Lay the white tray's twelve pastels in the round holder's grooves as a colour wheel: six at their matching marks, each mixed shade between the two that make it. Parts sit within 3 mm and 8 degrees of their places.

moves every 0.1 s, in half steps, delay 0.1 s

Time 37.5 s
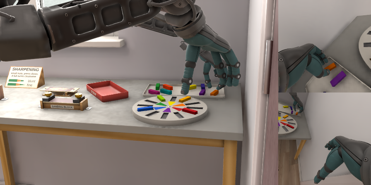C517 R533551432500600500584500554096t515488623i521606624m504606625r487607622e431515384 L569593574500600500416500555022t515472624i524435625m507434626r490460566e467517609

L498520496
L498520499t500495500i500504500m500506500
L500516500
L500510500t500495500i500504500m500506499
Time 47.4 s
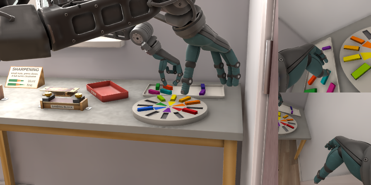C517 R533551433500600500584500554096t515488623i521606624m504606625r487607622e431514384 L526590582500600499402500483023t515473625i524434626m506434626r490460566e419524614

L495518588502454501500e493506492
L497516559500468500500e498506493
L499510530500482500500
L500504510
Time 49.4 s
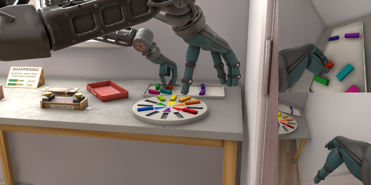C517 R533551432500600500584500554096t515488623i521606624m504606625r487607622e431515384 L526598602500600500414500449011t515466624i524439625m506439626r490460562e418527610

L503458490500510500500
L507464472500526500500r500499498
L511476453500544500500
L515490438500558500500
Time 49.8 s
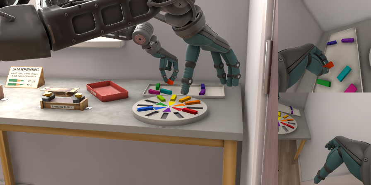C517 R533551433500600500584500554096t515488623i521606624m504606625r487607622e431515384 L526591598500600500408500461011t515466625i523440625m506440625r490459560e417524613

L516496431500566500500
L518500428500570500500
L518500425497572500500
L518500425497572500500
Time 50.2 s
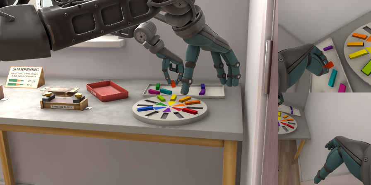C517 R533551432500600500584500554096t515488623i521606624m504606625r487607622e431515384 L529590585500600501400500501011t515466625i523440625m506440625r490459559e423520619

L518500425499572502500
L518500425500570500500
L520500426497570500500
L518500425497572500500
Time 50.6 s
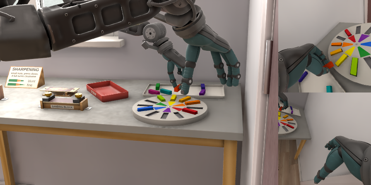C517 R533551432500600500584500554096t515488623i521606624m504606625r487607622e431515384 L533590567500600501417500555011t515466625i523440625m506440625r490459559e435516622

L520500426500572500500
L519500424500572500500
L518500422499572502500
L516498424499572502500
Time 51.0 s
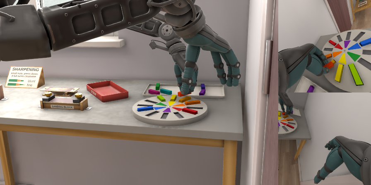C517 R533551432500600500584500554096t515488623i521606624m504606625r487607622e431515384 L537590552500600500455500589011t515466625i523440625m506440625r490459559e451517617

L518500425500570500500
L517502427500568500500
L516506431500566500500
L512512446500552500500t500493498i500503499m500503499r500499500
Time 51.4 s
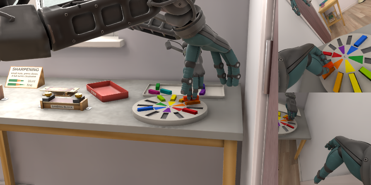C517 R533551432500600500584500554096t515488623i521606624m504606625r487607622e431515384 L540590537500600500504500600011t515466625i523440625m506440625r490459559e468520605

L510516462500536500500
L503514480500520500500
L501508493
L500504500
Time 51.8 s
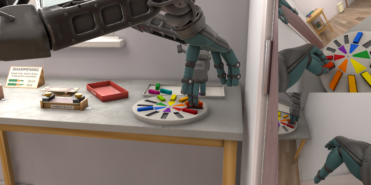C517 R533551432500600500584500554096t515488623i521606624m504606625r487607622e431515384 L542593529500600500527500596011t515466624i524440625m506439625r490458559e478520594

hold
hold
hold
L500502500
L500506500500498500500
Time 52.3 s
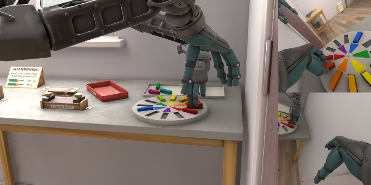C517 R533551432500600500584500554096t515488623i521606624m504606625r487607622e431515384 L542593529500600500527500596011t515466624i524440625m506439625r490458559e478520594

L500510500
L499510502t500495499
L500508500t500498500i500501500m500501500
L500506500t500501500i500499500m500499500
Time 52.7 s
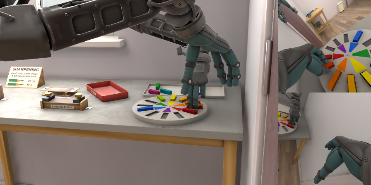C517 R533551432500600500584500554096t515488623i521606624m504606625r487607622e431515384 L542595530500600500526500597011t514466625i524440625m506439625r490458559e477521593

Lt500503500i500496500m500497500
L500500500t500505500i500495500m500495500
L500496500t500506500i500495500m500495500r500501503
L500490503t501506500i500498500m500498500r500501505
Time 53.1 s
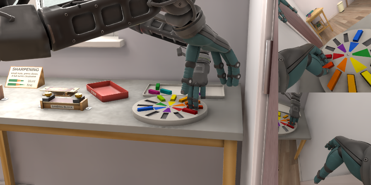C517 R533551432500600500584500554096t515488623i521606624m504606625r487607622e431515384 L542596529500600500526500597019t514470625i524435625m506435626r490458559e477521593

L498480509500502500500t501502500r500501505
L494472518500506500500r500501504
L485476542500514500500t500499500
L476484570500520500500
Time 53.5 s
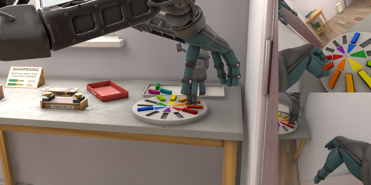C517 R533551432500600500584500554096t515488623i521606624m504606625r487607622e431515384 L541591532500600500529500596024t515473625i524434625m506434626r490460565e477520596

L466492595500526500500e481478551
L460498609499532502500
L460500613500534503500
L460502613502534501500
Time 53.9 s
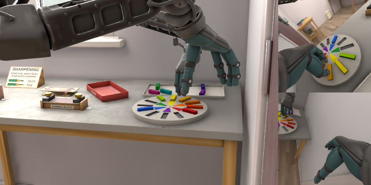C517 R533551433500600500584500554096t515488623i521606624m504606625r487607622e431514384 L534590552500600500547500588023t515473625i524434625m506434626r490460566e472516605

L460502613500534500500
L461506612500532500500
L464512601502528501500
L469518585502526501500
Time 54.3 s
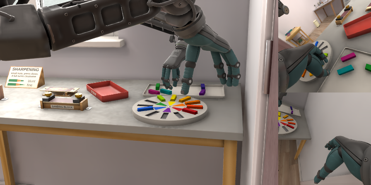C517 R533551433500600500584500554096t515488623i521606624m504606625r487607622e431514384 L526591575501600500566500575023t515473625i524434625m506434626r490460566e466512614

L480516555502518501500
L489510530500510500500
L497504510
hold
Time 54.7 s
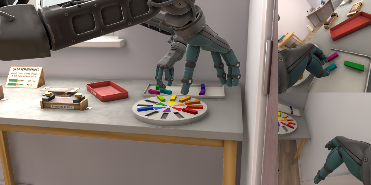C517 R533551432500600500584500554096t515488623i521606624m504606625r487607622e431514384 L522594586501600500574500567023t515473625i524434625m506434626r490460566e464510617

L500500500
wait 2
L500506500
L498514499e507500498
L498520499
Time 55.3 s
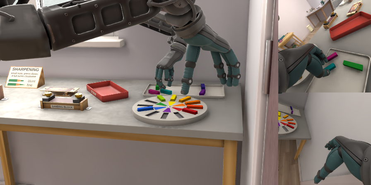C517 R533551432500600500584500554096t515488623i521606624m504606625r487607622e431514384 L522594586500600500574500567023t515473625i524434625m506434626r490460566e464511617

L500520500502500501500t500494500i500505500m500506500
L499516502
L500512500t500494500i500505500m500506500
Lt500494500i500505500m500506500
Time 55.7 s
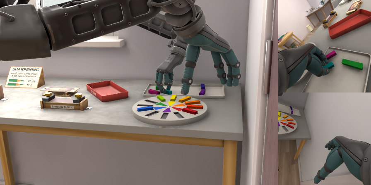C517 R533551432500600500584500554096t515488623i521606624m504606625r487607622e431514384 L522598586500600501574500567014t515468625i524438625m506439626r490460566e465511615

Lt500499500i500505500m500501500
Lt500496499i499501500m500502499
Lt500491497i499501499m500503498r500500498
L500496500r500500497
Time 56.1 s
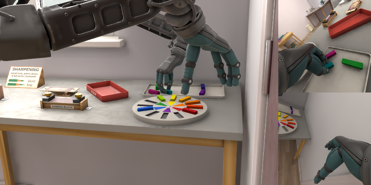C517 R533551432500600500584500554096t515488623i521606624m504606625r487607622e431514384 L522598586500600501574500567012t515467625i524440626m507441626r490460566e466512615

L498486499t501491498i500504499m499505499r500500497
L497468495500498500500m499506498r500500497
L494458485500494500500
L481464462500486500500r500499498
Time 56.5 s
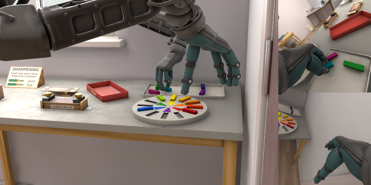C517 R533551432500600500584500554096t515488623i521606624m504606625r487607622e431514384 L522594585500600501574500567011t515466625i524440626m506441626r490460562e465511616

L469478435498476499500
L458490414497470500500
L453496405499466502500r500499499
L452500399500462500500e463510509
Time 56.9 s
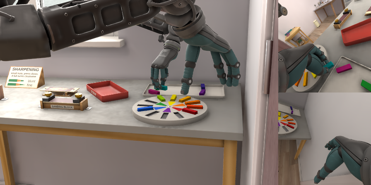C517 R533551432500600500584500554096t515488623i521606624m504606625r487607622e431514384 L515590571500600500561500579011t515467625i524440626m506441626r490459560e458511620

L451502398500462500500
L451502401498464499500
L454506406498466499500
L464512426500472500500
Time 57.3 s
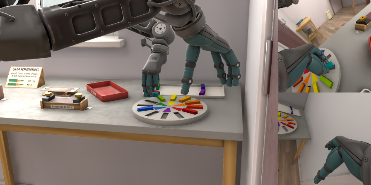C517 R533551432500600500584500554096t515488623i521606624m504606625r487607622e431515384 L505590550500600501538499592011t515467625i524440626m506441626r490458559e450513621

L475516447499480502500
L488512473
L495508491
hold
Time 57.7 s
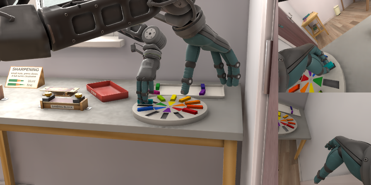C517 R533551432500600500584500554096t515488623i521606624m504606625r487607622e431515384 L500593541499600500527500596011t515467625i524440626m506441626r490458559e447517619

hold
hold
L500502500500504500500
L500506500500508500500
L500510500
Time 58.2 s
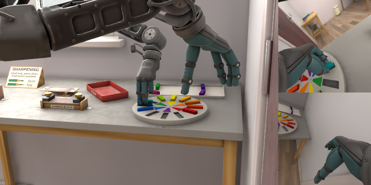C517 R533551432500600500584500554096t515488623i521606624m504606625r487607622e431515384 L500593541500600500527500596011t515467625i524440626m506441626r490458559e447517619

L498512499t500494498i499503499m500503499
L498510499t500498500i500501500m500501500
L500506500t500501500i500499500m500499500
Lt500503500i500497500m500497500
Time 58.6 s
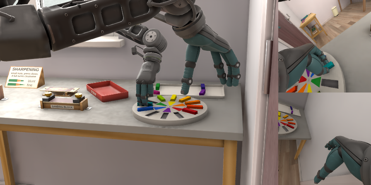C517 R533551432500600500584500554096t515488623i521606624m504606625r487607622e431515384 L500595541499600500530500595012t515467625i524440626m506441626r490458559e447518618

L500502500t500505500i500495500m500495500
Lt500507499i500494499m500492499r500501503
Lt500505499i500497500r500501505
L500496500r500501505
